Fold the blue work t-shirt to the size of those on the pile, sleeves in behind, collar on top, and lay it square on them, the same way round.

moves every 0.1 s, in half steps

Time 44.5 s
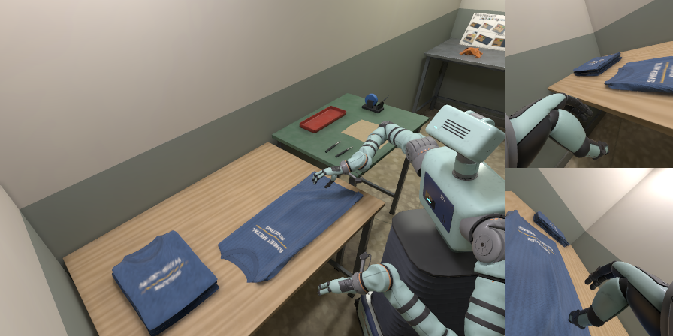C538 R565731514450586498414450496049t513509604i518570605m503570605e655701574 L550741391477589539595513527048t513491605i518430605m503430605e629730332

L468476652519510465500e365464582
L482466655509510467500e371446590
L494458650498510470500e380426597
L505452641490510473500e394410604
L514448625482506479500e409400607
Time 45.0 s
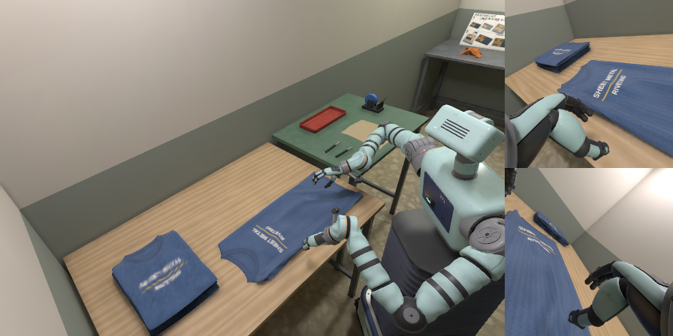C538 R565731515450586498414450496049t513509604i518570605m503570605e655701574 L545733437511588546596478519048t513491605i518430605m503430605e595714358

L520446608473502488500e430392607
L519444588468498496500e450388602
L519442570468496502500e468390598
L516444553469492506500e483398589
L513444541473490510500e496406580
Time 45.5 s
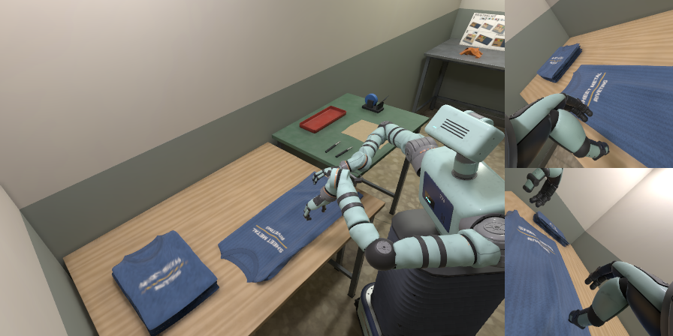C538 R565731515450586498414450496049t513509604i518570605m503570605e655701574 L549719460515597519594480528048t513491605i518430605m503430605e583683385

L510446531475488514500e507418571
L506452523479488514500e513432561
L507458517483490513500
L505466508487492511500
L504476504493496508500
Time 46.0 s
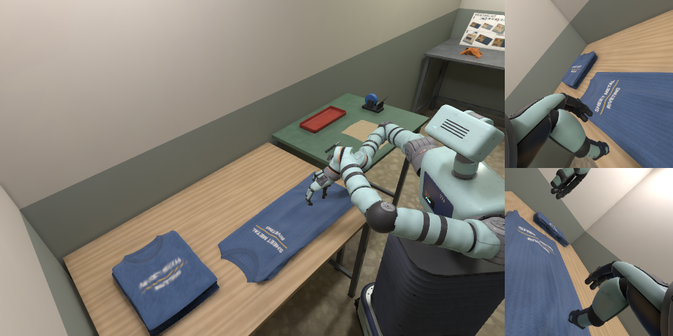C538 R565731515450586498414450496049t513509604i518570605m503570605e655701574 L550707466502600501592498540048t513491605i518430605m503430605e585665401

L504486500498498504500
hold
hold
hold
R474498494503490492500t500495500i500505500m500505500 L502508498t500505500i500495500m500495500
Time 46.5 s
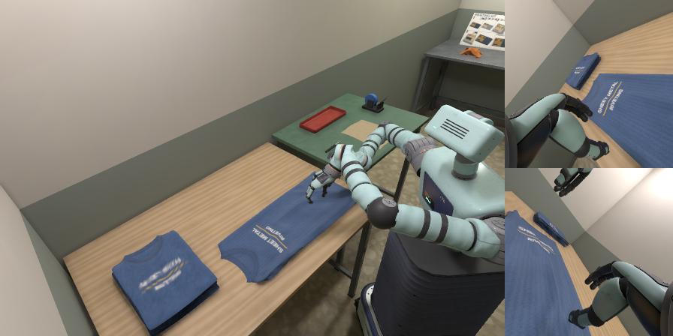C538 R565731515450586498414450496049t513509604i518570605m503570605e655701574 L551706466500600500591500541048t513491605i518430605m503430605e586664402

R447498490505478484500t500492500i500508500m500508500 L502520498t500508500i500492500m500492500
R437496489505474482500 L500526498500498500500
R438494491505476482500 L500530498
R438494491505476482500 L502534496500498500500
R438494491505474482500 L504536496500496500500
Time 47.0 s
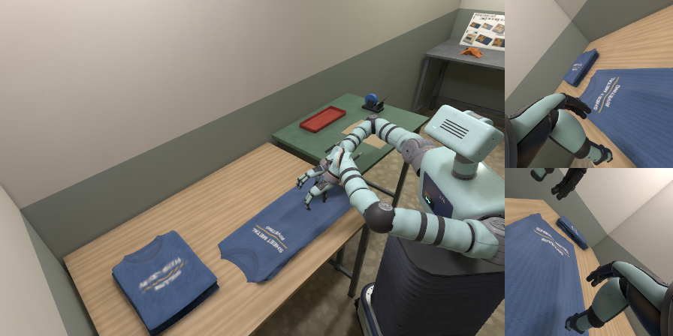C538 R547732512467594493410467472064t513501604i518578605m503578605e637690573 L550715466500600500590500543064t513499605i518422605m503422605e585669402

R439494489505474482500 L502538498
R439494489503476482500 L502540498500498502500
R437494489503476482500 L502542498500496502500
R439496487505476484500 L502544496
R447508486507478487500 L500544496502498500500
